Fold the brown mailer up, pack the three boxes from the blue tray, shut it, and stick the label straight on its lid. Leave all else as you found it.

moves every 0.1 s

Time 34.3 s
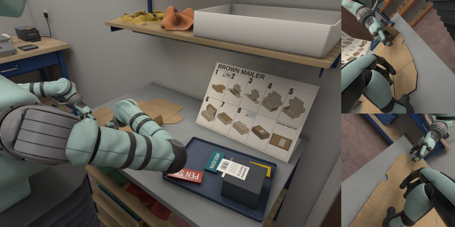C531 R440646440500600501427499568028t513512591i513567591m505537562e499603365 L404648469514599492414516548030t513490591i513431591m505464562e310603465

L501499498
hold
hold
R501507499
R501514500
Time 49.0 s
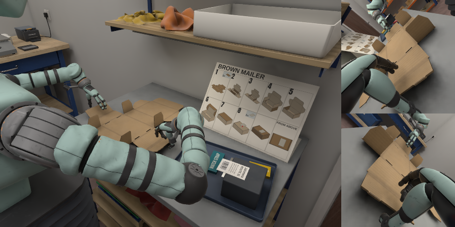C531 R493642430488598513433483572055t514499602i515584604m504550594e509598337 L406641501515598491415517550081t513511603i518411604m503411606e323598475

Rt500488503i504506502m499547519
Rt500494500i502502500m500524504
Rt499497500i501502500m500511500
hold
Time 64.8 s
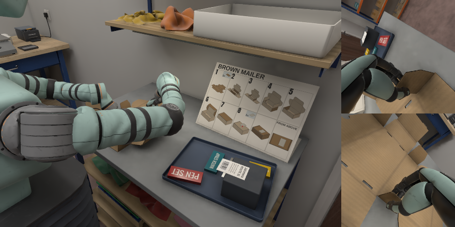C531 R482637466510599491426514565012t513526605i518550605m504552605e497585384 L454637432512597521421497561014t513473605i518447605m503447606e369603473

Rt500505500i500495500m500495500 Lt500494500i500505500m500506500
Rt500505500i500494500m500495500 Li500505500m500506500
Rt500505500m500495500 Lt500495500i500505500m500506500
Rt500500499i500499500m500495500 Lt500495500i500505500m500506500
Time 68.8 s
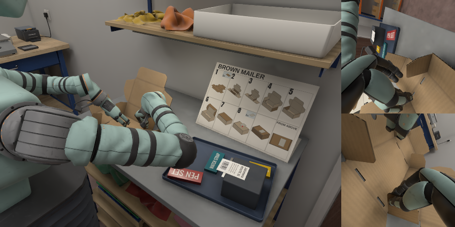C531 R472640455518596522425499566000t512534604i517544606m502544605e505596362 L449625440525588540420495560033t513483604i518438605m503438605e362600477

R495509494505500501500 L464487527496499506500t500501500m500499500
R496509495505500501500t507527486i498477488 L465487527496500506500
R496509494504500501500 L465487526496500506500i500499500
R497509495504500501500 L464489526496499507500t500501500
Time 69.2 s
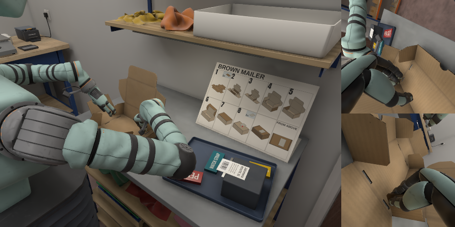C531 R470643453517594531425492566000t512534604i518544606m502544605e504600357 L432619453516593534421491560034t513484604i518437605m503437605e345589483

R497508496504500501500 L464492527496499507500
L465497528496499506500
R499503498 L467503528496499506500t500501500m500499500e464488495
L475516525497499506500
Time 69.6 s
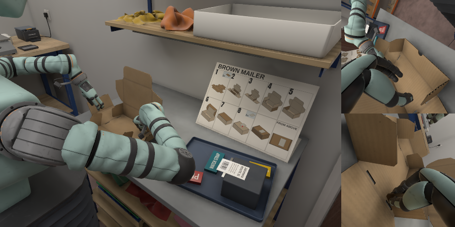C531 R470645453517593534425490566000t512534604i518544606m502544605e504602355 L417620465508595529421488560035t513485604i518437605m503437605e327581483

L485526521497499506500
L494519511498500504500
hold
L500499499
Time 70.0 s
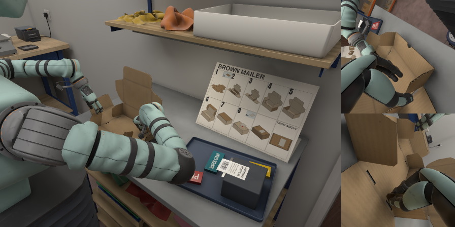C531 R470645453517593534425490566000t512534604i518544606m502544605e504602355 L414627469503596526421486560036t513485604i518437605m503436605e324583481

hold
hold
hold
L504507502500502500500t500498500i500501500m500501500
L507515504500504500500t501491498i500505499m500503499
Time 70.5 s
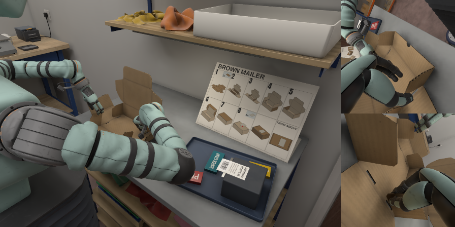C531 R470645453517593534425490566000t512534604i518544606m502544605e504602355 L415628470503596527422486561036t513485604i518437605m503436605e325584481

L505516504t500495500i500504500m500505500
L502514503t500497500i500501500m500501500
L500510502t500491498i500506499m500504499
L500506501t500499500i500503500m500504500
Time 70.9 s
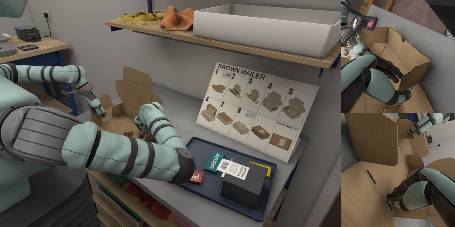C531 R470645453517593534425490566000t512534604i518544606m502544605e504602355 L416635471504596526424486563022t513476603i518442604m503440605e326588480

L500502500t500493499i500504500m500503500
Lt500503501i500498501m500500501
Lt500498500i500501500m500501500
Lt501490497i500507498m500505498
Lt500498501i500504500m500505500
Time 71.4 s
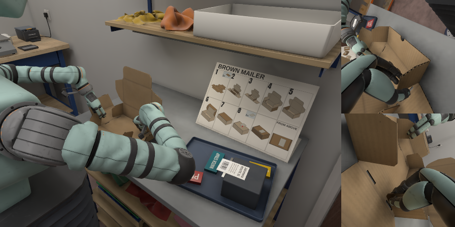C531 R470645453517593534425490566000t512534604i518544606m502544605e504602355 L416636472504596526424486563020t513475604i518443605m503443605e326589480

hold
Lt499502502i500500501m500503501
Lt499498501i500502501m500504501
Lt500496500i500503500m500505500
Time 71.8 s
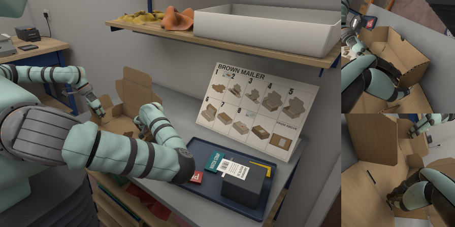C531 R470645453517593534425490566000t512534604i518544606m502544605e504602355 L416636472504596526423486563012t513472605i518448605m503448605e326589480

Lt500495500i500504500m500505500
Lt500495500i500505500m500506500
Lt500495500m500505500
Lt500495500i500505500m500505500
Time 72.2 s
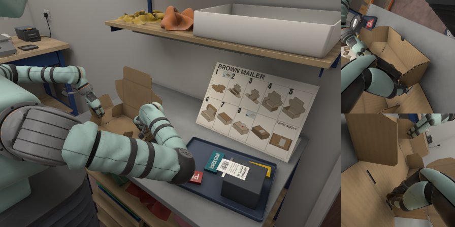C531 R470645453517593534425490566000t512534604i518544606m502544605e504602355 L416636472504596526423486563002t513468605i518452605m503454606e326589480

L500499500t500500499i500505500m500501499
L503502503499500501500t500494498i500504499m501503498
R499502499 L507505507497500503500t502483493i499509496m501506497
R499502499500502502500 L509505509496499504500t503472487i499514492m501508496
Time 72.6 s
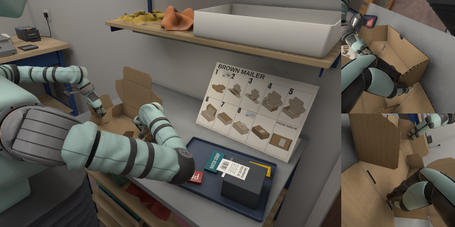C531 R470645453517593534425490566000t512534604i518544606m502544605e504602355 L418637473502597524424486563000t513468605i518456605m504456605e328589481

R499502499501504502500 L509505509496499503500t504470485i499515492m500509496
L508506508496499503500
L508506508496499503500
L507508508496499503500m502509495
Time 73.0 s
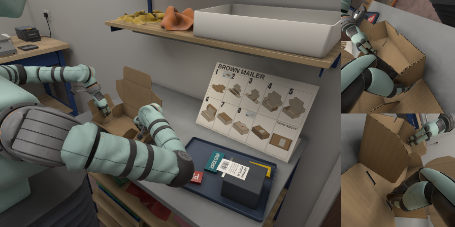C531 R470645453517592534428488568000t512534604i518544606m502544605e503604354 L421639477497598518423487563000t512466604i515457604m502456606e334590482

L507510508497499504500
L506511507497500504500
L505511505497500503500
L503510504497499502500
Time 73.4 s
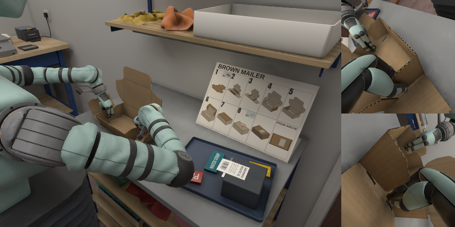C531 R470645453517592534428488568000t512534604i518544606m502544605e503604354 L424642479492599512424486563000t512466605i515457604m504456606e340591482

R499502499500500500500 L502508503498499502500
R498503498505501496500 L501506501
R498503497510502490500 L500503500
R497502498509501486500t507526486i498476487m502492495
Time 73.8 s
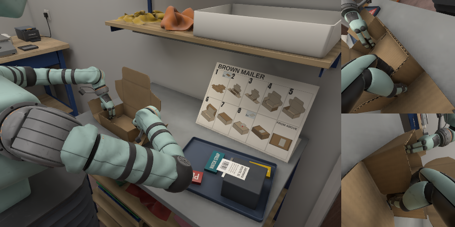C531 R469645452524588541428488568000t512534604i518543606m502545605e502607351 L425644480490599509424486563000t512466605i515457604m504456606e342592482

R497502499507501484500 Lm500510494
R497502499506501484500
R497502498506501484500
R498502498504500484500
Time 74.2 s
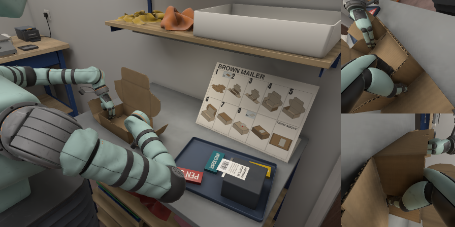C531 R469645452545575549427499569000t513534604i517543606m504544605e497614350 L425644480490599510424486563000t512466605i515457604m504456605e342592482

R498502499503500485500t505526487m500493497
R498504499503500487500
R499506498503500489500
R499506498502499493500t503527486i498480490m499492495
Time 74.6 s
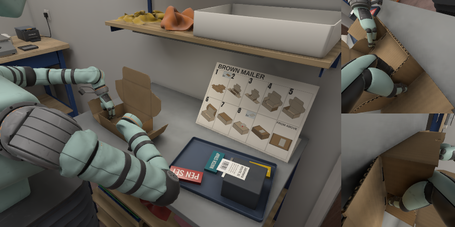C531 R469645452556565551428508569000t513533604i517543606m505543605e494617350 L425644480490599510424486563000t512466605i515457604m504456605e342592482

R500507498
R500507498503500497500
hold
hold
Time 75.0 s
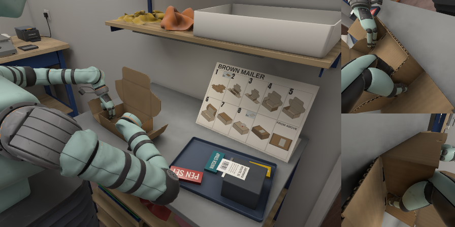C531 R469645452557565550428511568000t513533604i518543606m502542604e494617351 L425644480490599510424486563000t512466605i515457604m504456605e342592482

L500499500
hold
hold
hold
L500499499
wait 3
Lt503472485
Lt501486494i501507497m500505497
Lt500501500i500499500m500499500
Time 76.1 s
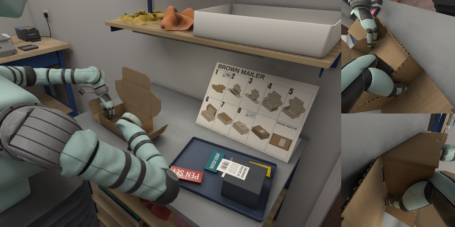C531 R468645452557565550428511568000t513533605i518543606m502542604e494617351 L425644480490599510424486563000t512466605i515457604m504456605e342592482

hold
Lt500501500i500498500m500498500
Lt500501500i499498500m500498500
Lt500503500i499497500m500497500
Lt501509499i500489500m500490500
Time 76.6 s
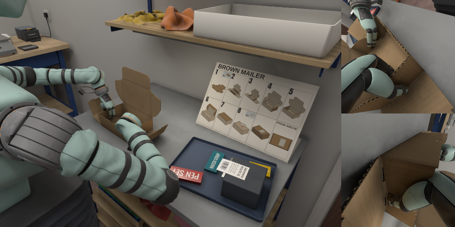C531 R468645452557565550428511568000t513533605i518543606m502542604e494617351 L425644480490599510424486563004t512470605i514454604m504453606e342592482

Lt501510499i501489501m500490500
Lt501507500i503492502
Li502496501
Li502499500
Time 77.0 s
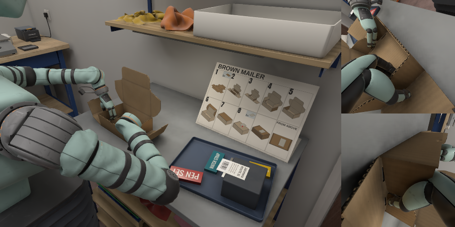C531 R468645452557565550428511568000t513533605i518543606m502542604e494617351 L425644480490599510424486563022t513478605i517444605m504443606e342592482

Lt500499500i501501500m499501500
L500490499t500503500i501496500m499497500
L498478498
L498468497
